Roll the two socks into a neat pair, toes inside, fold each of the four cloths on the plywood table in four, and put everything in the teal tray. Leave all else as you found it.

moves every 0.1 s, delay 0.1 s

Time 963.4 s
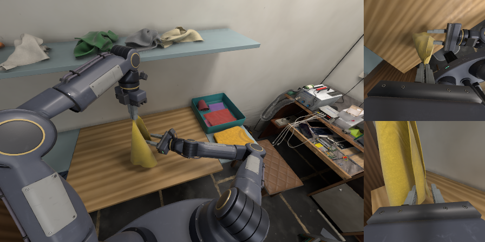C547 R454644352408518535536500593036e585644330 L448598345490598481589500455002e424547283

R498500501
R498500501500500500494
R498500501
R498499500
R498499500
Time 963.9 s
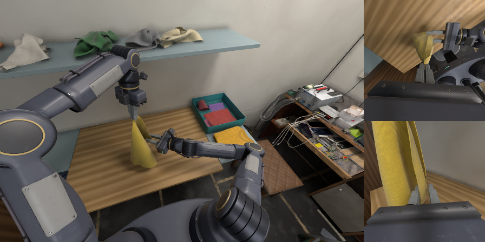C547 R453644353408518535536500593022e584644330 L448598345490598481589500455002e424547283

R498500501500500500494
R498500501
R498500500
hold
hold
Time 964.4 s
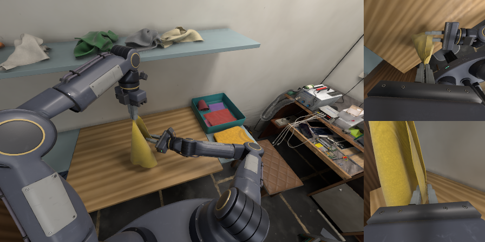C547 R452644354408518535536500593016e583644331 L448598345490598481589500455002e424547283

hold
hold
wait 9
R499499499501500500497
hold
R499500500
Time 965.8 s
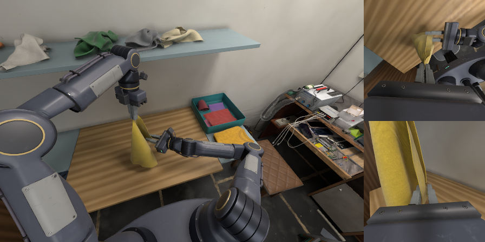C547 R452644354408517535536499593016e583644331 L448598345490598481589500455002e424547283

hold
R500499499
hold
hold
R500500499500500500497
hold
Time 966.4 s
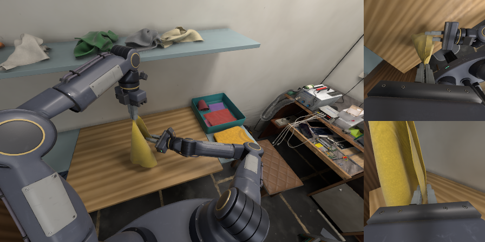C547 R452644354408517535536499593009e583644331 L448598345490598481589500455002e424547283

hold
R499499499500500500497
hold
R499499500500500500505
R500499500500500500503
